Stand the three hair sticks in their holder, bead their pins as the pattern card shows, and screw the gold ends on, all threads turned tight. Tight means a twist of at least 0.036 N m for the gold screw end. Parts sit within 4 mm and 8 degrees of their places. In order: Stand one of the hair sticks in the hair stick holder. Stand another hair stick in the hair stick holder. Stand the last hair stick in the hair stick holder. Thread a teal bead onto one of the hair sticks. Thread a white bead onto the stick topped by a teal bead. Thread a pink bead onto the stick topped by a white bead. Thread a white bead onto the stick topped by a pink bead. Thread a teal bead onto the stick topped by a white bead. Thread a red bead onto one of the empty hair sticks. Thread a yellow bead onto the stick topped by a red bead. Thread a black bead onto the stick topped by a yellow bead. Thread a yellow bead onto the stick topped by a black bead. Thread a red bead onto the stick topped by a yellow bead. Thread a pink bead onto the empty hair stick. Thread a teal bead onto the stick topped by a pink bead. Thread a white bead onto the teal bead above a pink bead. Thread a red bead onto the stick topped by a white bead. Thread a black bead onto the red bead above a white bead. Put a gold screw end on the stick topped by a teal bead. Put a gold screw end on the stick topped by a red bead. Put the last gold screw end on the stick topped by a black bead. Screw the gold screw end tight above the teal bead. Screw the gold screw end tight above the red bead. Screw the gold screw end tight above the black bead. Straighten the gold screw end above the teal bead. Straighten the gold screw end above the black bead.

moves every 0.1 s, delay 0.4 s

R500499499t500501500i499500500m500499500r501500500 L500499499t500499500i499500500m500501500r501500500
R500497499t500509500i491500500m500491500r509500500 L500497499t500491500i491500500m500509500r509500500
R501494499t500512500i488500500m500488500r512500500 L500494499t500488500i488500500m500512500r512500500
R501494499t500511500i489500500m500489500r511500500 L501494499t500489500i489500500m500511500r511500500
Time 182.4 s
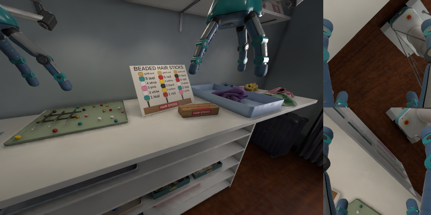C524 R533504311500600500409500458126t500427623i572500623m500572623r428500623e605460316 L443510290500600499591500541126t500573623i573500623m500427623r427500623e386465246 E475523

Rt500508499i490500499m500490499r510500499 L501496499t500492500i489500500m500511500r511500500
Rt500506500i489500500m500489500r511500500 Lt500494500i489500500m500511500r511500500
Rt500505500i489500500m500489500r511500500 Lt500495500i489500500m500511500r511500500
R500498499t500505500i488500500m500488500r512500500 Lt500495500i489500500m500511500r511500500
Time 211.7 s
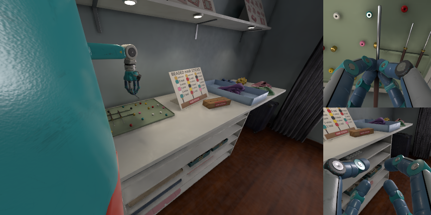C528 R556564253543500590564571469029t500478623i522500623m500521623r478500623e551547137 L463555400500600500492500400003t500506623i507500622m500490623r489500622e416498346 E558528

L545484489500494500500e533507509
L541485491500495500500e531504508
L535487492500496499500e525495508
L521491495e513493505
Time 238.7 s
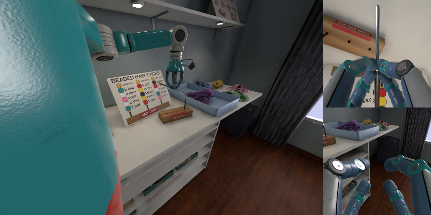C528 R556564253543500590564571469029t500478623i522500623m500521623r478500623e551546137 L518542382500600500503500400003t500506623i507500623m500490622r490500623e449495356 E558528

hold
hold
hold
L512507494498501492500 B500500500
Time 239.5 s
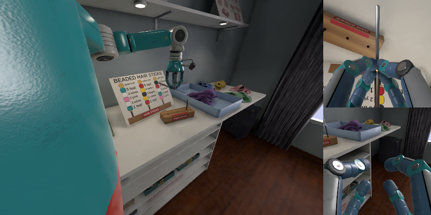C528 R556564253543500590564571469029t500478623i522500623m500521623r478500623e551547137 L518542382500600500503500400003t500506623i507500623m500490622r490500623e450495357 E558528

L537509484493496473500t500490494i484500490m500515491r516500491
L535504487492493472500t500491495i486500492m500513493r514500492
L533500489492491471500t500490494i485500490m500515491r516500491e497536479
L527497494493489473500t500489493i483500489m500517490r518500489e497534477
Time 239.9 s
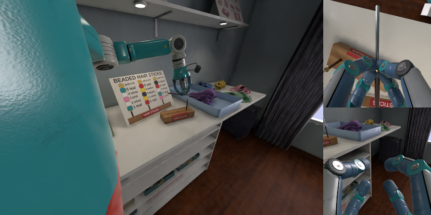C528 R556564253543500590564571469029t500478623i522500623m500521623r478500623e551547137 L532549375530595491501490400002t500506622i507500623m500490622r490500623e449504354 E558528

L521494499493487475500t500488493i482500488m500518489e497531476
L516492504493484475500t500490494i485500490m500515491r516500491e496529475
L512492508493482475500t500491495i487500492m500513493r514500492e497530472
L505492513494481477500t500490494i485500490m500515491r516500491
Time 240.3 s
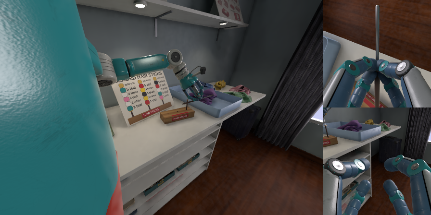C528 R556564253543500590564571469029t500478623i522500623m500521623r478500623e551547137 L549551369566573486504478403002t500505622i506500623m500490622r490500623e448518347 E558528

L499493517494480479500t500491495i487500492m500513493r514500492
L492495520494478480500
L486497523495477482500t500490494i485500490m500515491r516500490
L477501527495474483500t500491495i487500492m500513493r514500492
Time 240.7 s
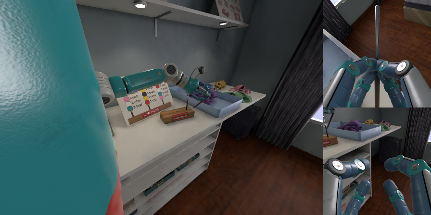C528 R556564253543500590564571469029t500478623i522500623m500521623r478500623e551547137 L557548371590543498515464408002t500505622i506500623m500490622r490500623e447531336 E558528

L470504528495472484500t500492495i488500492
L466507526495472487500i487500492m500513492
L464508523496474489500t500490494i485500490m500515491r516500490
L461511520496475491500t500489493i483500489m500517490r518500489
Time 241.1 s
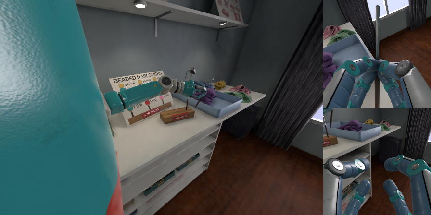C528 R556564253543500590564571469029t500478623i522500623m500521623r478500623e551547137 L554545381595516526531450419002t500505622i506500623m500490622r490500623e446540324 E558528

L458514518496475493500t500488492i482500488m500518489r519500488
L460514514496477495500
L467511509497481497500
L481506504499489499500
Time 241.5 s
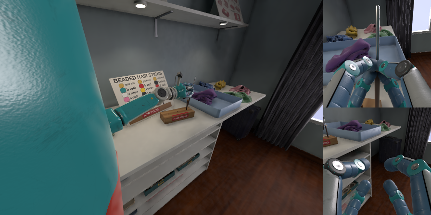C528 R556564253543500590564571469029t500478623i522500623m500521623r478500623e551547137 L540548393579501561548436439002t500505622i506500623m500490622r490500623e449549308 E558528

L493502501t500490494i485500490m500515491r516500490
Lt500492495i487500492m500513492r514500492
Li488500492
hold
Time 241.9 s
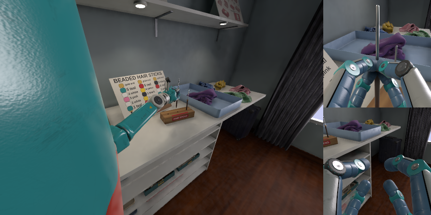C528 R556564253543500590564571469029t500478623i522500623m500521623r478500623e551547137 L523554400555500583559429461002t500505622i506500623m500490622r490500623e460553292 E558528

hold
L510506501501500498500
L519514502
L515515504501500499500
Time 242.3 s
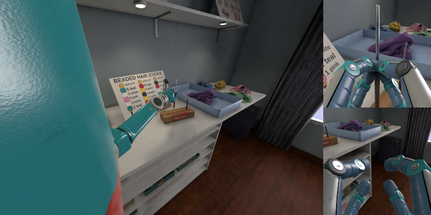C528 R556564253543500590564571469029t500478623i522500623m500521623r478500623e551547137 L521554400552500585560429463002t500505622i506500623m500490622r490500623e461553290 E558528

L507511504
L502509503
L501507503
L501506502
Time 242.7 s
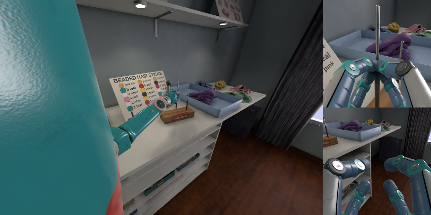C528 R556564253543500590564571469029t500478623i522500623m500521623r478500623e551547137 L525558401552498585559429462002t500505622i506500622m500490622r490500623e460552294 E558528

L500505500
hold
hold
hold
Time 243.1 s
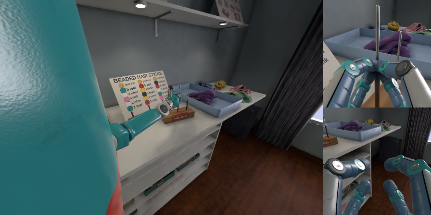C528 R556564253543500590564571469029t500478623i522500623m500521623r478500623e551547137 L527562402552497585559429462002t500505622i506500622m500490622r490500623e457551300 E558528

L500510501
L500520500
L499520500i487500492m499514492
L500513500i488499493m499513493
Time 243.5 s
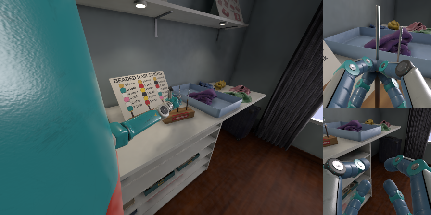C528 R556564253543500590564571469029t500478623i522500623m500521623r478500623e551547137 L527564402552498585559429462002t500505622i506500622m500490622r490500623e456551301 E558528

L500505500m499513493
L500501500m499513493
hold
Li487499492m499514492
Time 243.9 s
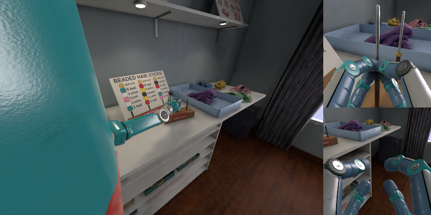C528 R556564253543500590564571469029t500478623i522500623m500521623r478500623e551547137 L527571402552498585559429462002t500505622i506500622m500490622r490500623e454550305 E558528

Lt500493496i489500494m499511494r512500494
Lt500498499i496500498m500504498r504500498
Lt500501500i501500500m500499500r499500500
Lt500502500i502500500m500498500r498500500
Lt500503500i504500500m500496500r497500500
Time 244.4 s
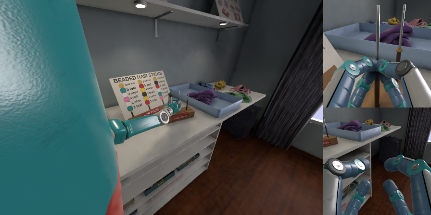C528 R556564253543500590564571469029t500478623i522500623m500521623r478500623e551547137 L527572402552497585559429462002t500506622i506500623m500490622r490500623e454549307 E558528

Lt500504500i505500500m500495500r495500500
Lt500511500i510500500m500491500r491500500
Lt500511500m500495500
Lt500507501m500497501r497500501
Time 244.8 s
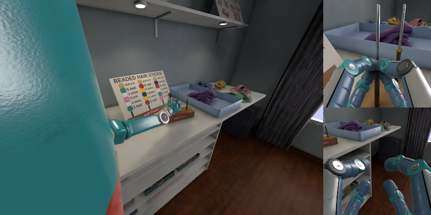C528 R556564253543500590564571469029t500478623i522500623m500521623r478500623e551547137 L527572402552498585559429462005t500507623i508500623m500489622r488500623e454549307 E558528

hold
L499498497
L492496486
L484492474
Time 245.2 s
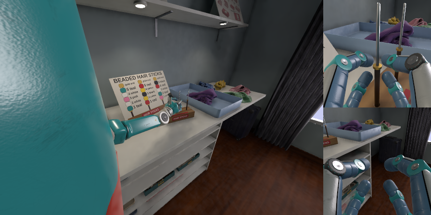C528 R556564253543500590564571469029t500478623i522500623m500521623r478500623e551547137 L527572402553498585559429462023t500518623i516500623m500482622r481500623e454549307 E558528

L481485467
L481481469
L488487481
hold
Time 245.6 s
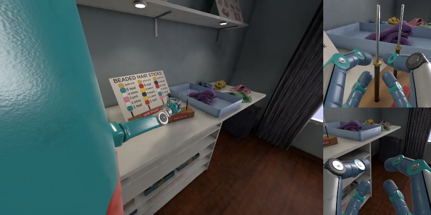C528 R556564253543500590564571469029t500478623i522500623m500521623r478500623e551546137 L525572398552498585559429462024t500519624i518500623m500481623r481500624e452550304 E558528

L500499500
hold
hold
L501497500500501500500
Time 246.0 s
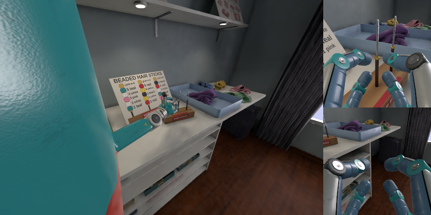C528 R556564253543500590564571469029t500478623i522500623m500521623r478500623e551547137 L519566388552498585559429462024t500519624i518500623m500481623r481500624e447553288 E558528

L506494501501503502500
L512490501502507504500
L518486501503511506500
L523482500504514508500
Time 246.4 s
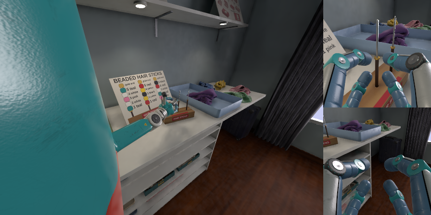C528 R556564253543500590564571469029t500478623i522500623m500521623r478500623e551547137 L519566389552498585559429462024t500519624i518500623m500481623r481500624e447553288 E558528

L528478498505517511500
L531476493506521514500e493493528
L531475488508524517500e491490533
L530475483510526519500e490487537
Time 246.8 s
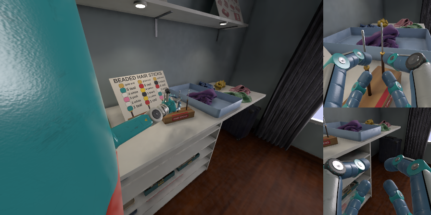C528 R556564253543500590564571469029t500478623i522500623m500521623r478500623e551547137 L525562389563499578558434452024t500519624i518500623m500481623r481500624e446553292 E558528

L527478478512527521500e490484539
L522482473513529524500e490480541
L514485470514531526500e490476542
L504490468515531527500e490473540
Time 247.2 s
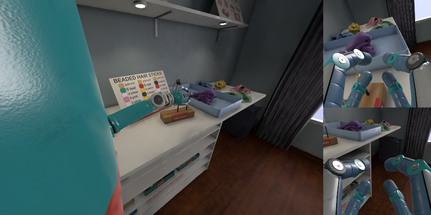C528 R556564253543500590564571469029t500478623i522500623m500521623r478500623e551547137 L539552384583508555552453428024t500519624i518500623m500481623r481500624e443550303 E558528

L494494468516531529500e491470539
L484497471516530530500e492468536
L474499475516529531500e492466534
L466500479515528531500e493464531
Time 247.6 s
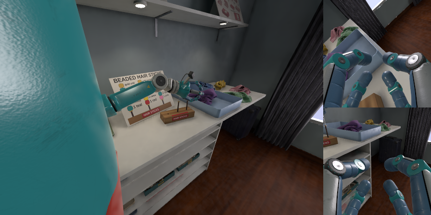C528 R556564253543500590564571469029t500478623i522500623m500521623r478500623e551546137 L547546372592533519526485404024t500519624i518500623m500481623r482500624e439542320 E558528

L460499485514526531500e493464528
L457497490513523530500e495466524
L455495495511521529500e495467520
L456492498509518526500e496470516
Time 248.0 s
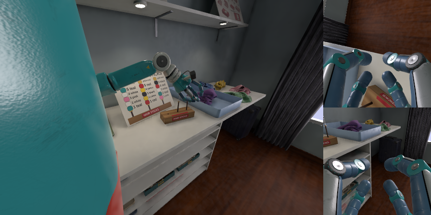C528 R556564253543500590564571469029t500478623i522500623m500521623r478500623e551546137 L539547359572570495482511402024t500519624i518500623m500481623r482500624e435528335 E558528

L459490500508515523500e496473513
L465490501507512520500e497477510
L471490502505509517500e497482507
L477491502504507513500
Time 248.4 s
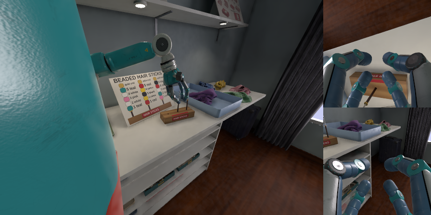C528 R556564253543500590564571469029t500478623i522500623m500521623r478500623e551547137 L519546356533594492445513417024t500519624i518500623m500481623r482500624e433514346 E558528

L485493502502504508500
L493496501501502504500
hold
hold
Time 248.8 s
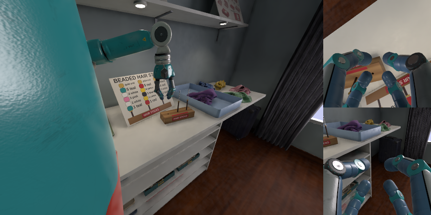C528 R556564253543500590564571469029t500478623i522500623m500521623r478500623e551547137 L504543357505600499430503428024t500519624i518500623m500481623r482500624e431503350 E558528

hold
B496500500
B488500502
B479500503
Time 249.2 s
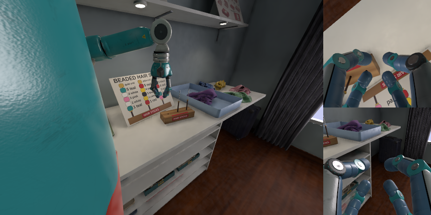C528 R556564253543500590564571469029t500478623i522500623m500521623r478500623e551547137 L501542357500600500428500431024t500519624i518500623m500481623r482500624e430501351 E558528

B471500505
B463500506
B455500507
B449500509
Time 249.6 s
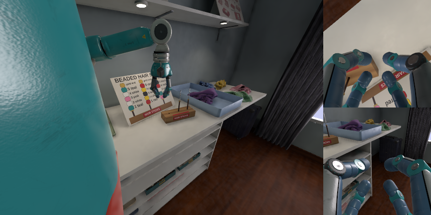C528 R556564253543500590564571469029t500478623i522500623m500521623r478500623e551546137 L501542357500600500428500431024t500519624i518500623m500481623r482500624e431501351 E558528

B442500510
B438500510
B434500511
B431500512
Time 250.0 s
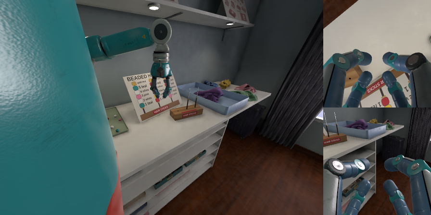C528 R556564253543500590564571469029t500478623i522500623m500521623r478500623e553546138 L501542357500600500428500431024t500519624i518500623m500481623r482500624e432501352 E558528

B430500513
B430500513
B430500514
B431500515
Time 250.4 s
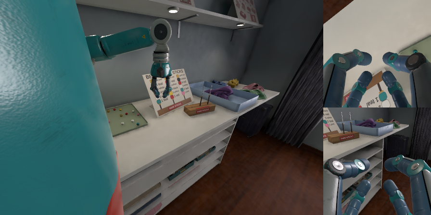C528 R556564253543500590564571469029t500478623i522500623m500521623r478500623e554546139 L501542357500600500428500431024t500519624i518500623m500481623r482500624e433501353 E558528

B434500515
B439500515
B445500515
B451500514
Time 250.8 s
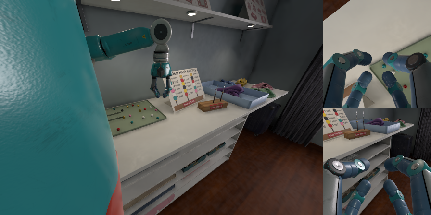C528 R556564253543500590564571469029t500478623i522500623m500521623r478500623e554546139 L501542357500600500428500431024t500519624i518500623m500481623r482500624e434501353 E558528

B457500513
B465500512
B473499511
B482499510
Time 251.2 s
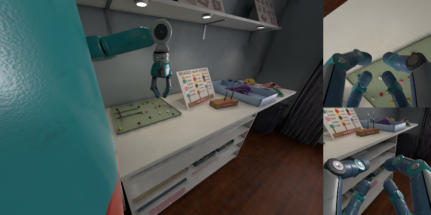C528 R556564253543500590564570469029t500478623i522500623m500521623r478500623e554547139 L501542357500600500428500431024t500519624i518500623m500481623r482500624e434501353 E558528

B491499506
hold
hold
hold
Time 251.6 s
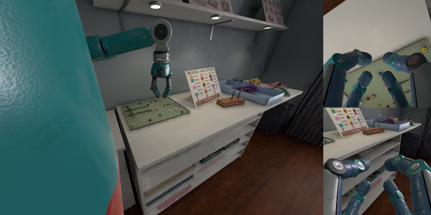C528 R556564254543500590564570469029t500478623i522500623m500521623r478500623e552547138 L501541357500600500428500431024t500519624i518500623m500481623r482500624e432501352 E558528

hold
hold
hold
L490487507500496500500e490478503 B500500500
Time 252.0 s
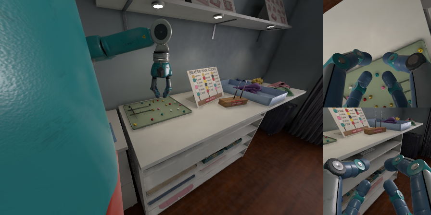C528 R556564253543500590564571469029t500478623i522500623m500521623r478500623e551546137 L501542357500600500428500431024t500519624i518500623m500481623r482500624e430501351 E558528

L479473513500492500500e477456504
L471465517500489500500e472448500
L468465519500487500500e472456494
L465473523500486500500e470473488
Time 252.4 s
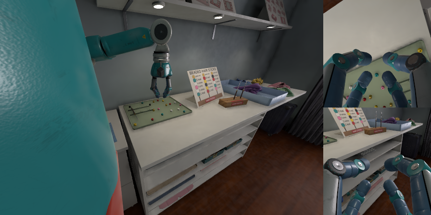C528 R556564253543500590564571469029t500478623i522500623m500521623r478500623e551546137 L501541357500600500428500430024t500519624i518500623m500481623r482500624e430501351 E558528

L460483526500486500500e471490485
L456497528500487500500e473502484
L457509527500488500500e478512485
L458514528500488500500
